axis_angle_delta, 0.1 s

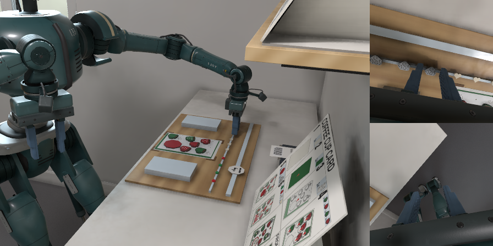R 350 -241 220, -1 0 -100, -34 -94 1, 45. L 481 480 37, 0 -1 -100, 26 -97 1, 33. Base. Camera 952 -687 588, -47 79 -39, 85 52 3

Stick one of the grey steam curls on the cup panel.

right position: 0.0 0.0 0.0
left position: 0.0 0.1 -0.8; rotation: -0.03 0.06 1.00 0.5; gripper: 2.7
